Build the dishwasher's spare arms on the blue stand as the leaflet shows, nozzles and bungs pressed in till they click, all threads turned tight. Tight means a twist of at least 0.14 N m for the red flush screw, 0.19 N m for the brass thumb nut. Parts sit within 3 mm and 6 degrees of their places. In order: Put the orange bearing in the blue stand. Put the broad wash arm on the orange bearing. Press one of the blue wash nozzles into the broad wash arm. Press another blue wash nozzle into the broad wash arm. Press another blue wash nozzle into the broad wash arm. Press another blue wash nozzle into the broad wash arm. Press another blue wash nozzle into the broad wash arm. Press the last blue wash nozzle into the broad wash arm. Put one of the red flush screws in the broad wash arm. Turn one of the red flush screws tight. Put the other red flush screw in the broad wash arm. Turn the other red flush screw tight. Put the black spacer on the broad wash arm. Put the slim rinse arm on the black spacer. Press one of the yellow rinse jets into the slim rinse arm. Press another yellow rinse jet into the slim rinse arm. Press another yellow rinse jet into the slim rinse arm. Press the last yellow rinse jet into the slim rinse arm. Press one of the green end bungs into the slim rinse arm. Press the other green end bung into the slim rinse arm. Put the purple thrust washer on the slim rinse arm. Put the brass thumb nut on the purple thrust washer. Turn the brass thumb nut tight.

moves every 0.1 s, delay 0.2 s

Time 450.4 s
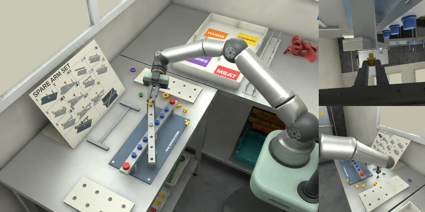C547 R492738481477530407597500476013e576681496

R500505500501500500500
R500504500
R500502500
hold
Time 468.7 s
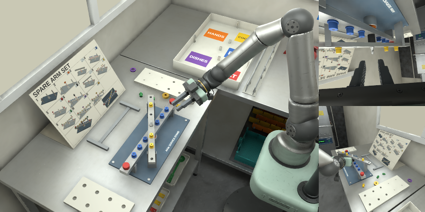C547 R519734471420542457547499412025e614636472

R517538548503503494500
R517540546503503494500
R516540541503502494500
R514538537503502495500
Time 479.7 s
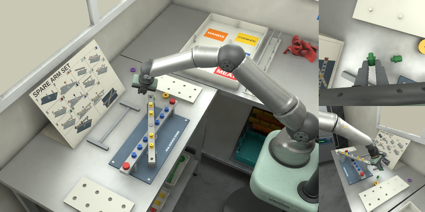C547 R481760518477591534595528489013e566663464

R505477488478520530500
R506478488476519529500
R506480488476516526500
R505482488477513523500
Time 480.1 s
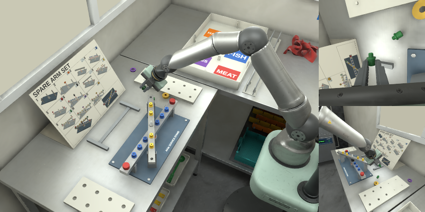C547 R483749513445581521564557448013e583650470

R506485486476512522500
R507487483474510522500
R507487482473509523500
R508489482472508522500e549566563
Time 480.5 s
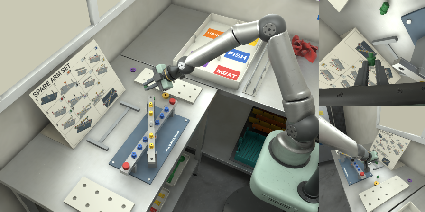C547 R486742507423562511528549418013e604652490

R508493482472506521500e543577555
R507495484476504518500
R505497487483502513500
R503499492491501507500
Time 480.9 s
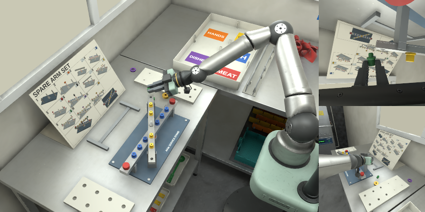C547 R490738499407537501505516401013e624677516

hold
hold
hold
hold
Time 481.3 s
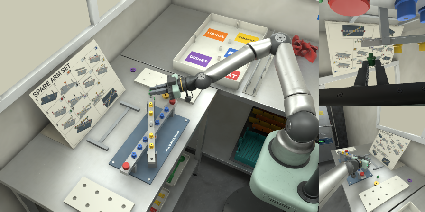C547 R491737496403526498502500400013e630693523

R500504500500500501500
R500508500500500502500
R500509501
R500507500
R500505500499500500500
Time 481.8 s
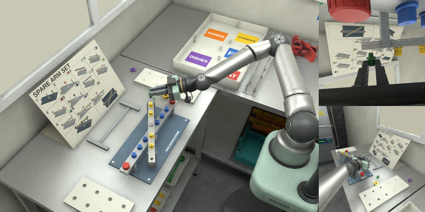C547 R491738496403524498502500400013e630697524

R500504499
R499503496500498499500
R499503492500497499500
R499503492499498499500
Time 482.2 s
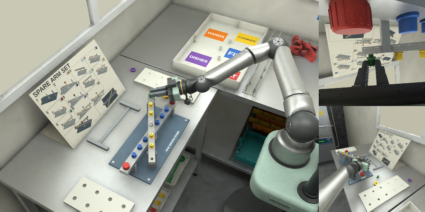C547 R492740496403523498502500400013e630700525

hold
hold
R499503492
hold
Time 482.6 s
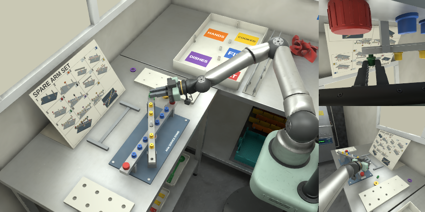C547 R491740495403524498502500400013e630700525

R499505492
R499506491
R499506492498497498500
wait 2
R499511491498498498500
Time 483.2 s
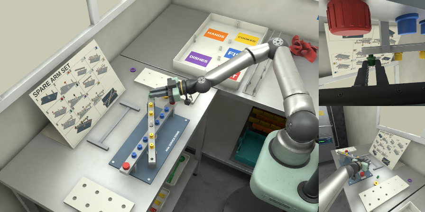C547 R491740495403523498502501400013e630700525

R499515491
R499515491497497497500
hold
hold
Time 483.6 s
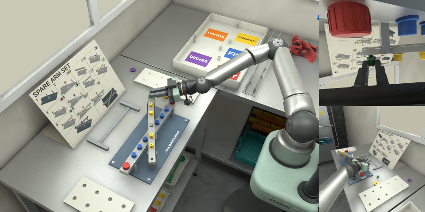C547 R492741495403522498502501400013e630702525

R498514490
R498515489497497495500
hold
hold
hold
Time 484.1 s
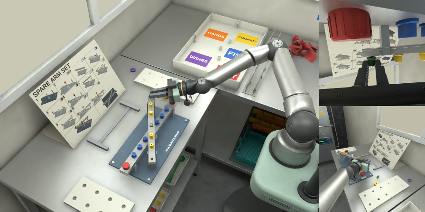C547 R492741495402522498502500400013e630703525

hold
Re491484496
Re488472493
Re485467490
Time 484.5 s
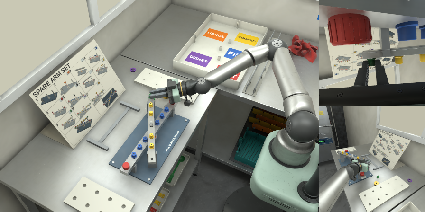C547 R491742495403523498502499400013e630703525

Re483466488
R498512489e482467487
Re481467485
Re480468483
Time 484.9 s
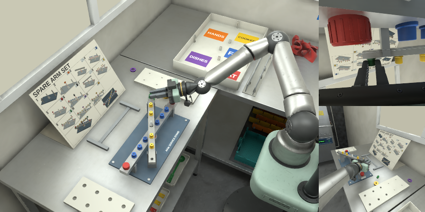C547 R491742495403523498502499400013e626690522

Re478468481
Re475468478
Re474469475
Re472471472
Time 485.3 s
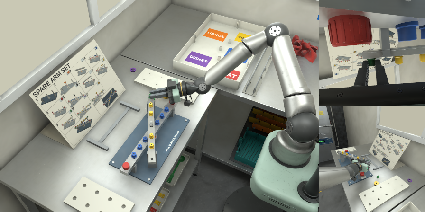C547 R491742495403522498502499400013e619676515

Re475477476
R498511489
hold
hold
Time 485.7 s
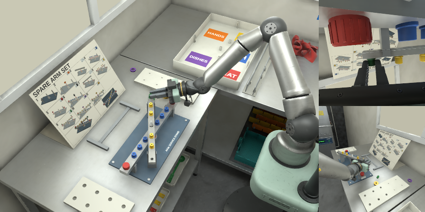C547 R491742495403523498502499400013e610663504

R499506495500498497500e502503503
R500501499501500498510e506504505
R500500500501500499500
hold
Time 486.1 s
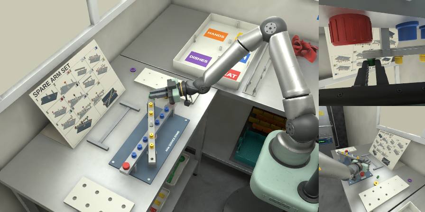C547 R492742495403523498502499400019e610663503

R504499501
R509497500e512500504
R515495500e521501507
R519494501501500500500e526501507
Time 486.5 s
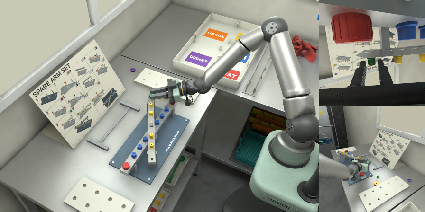C547 R493742496403524498502500400023e612663504

R519496503506498499500e524500505
R515500506513496497500e519499503
R509506508524493494500e507493496
R504509509534490493500e493484486
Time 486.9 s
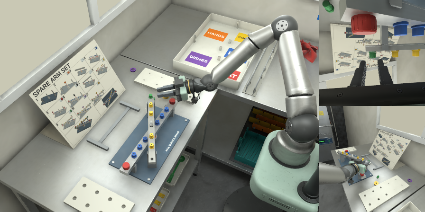C547 R500740497403525498504507400023e621663507

R501512510540486491500e484480480
R500514511543483490503e480481478
R499514512544481490500e480484480
R499513512543479490500e481488482
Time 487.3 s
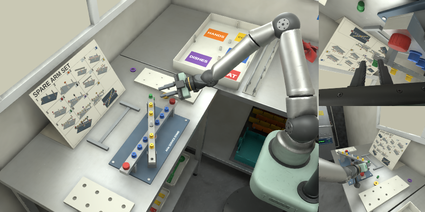C547 R502745502408539498528561426026e618655500

R499514512542477489500
R498514512541475489500
R498514512540474490500
R499514512539472490500
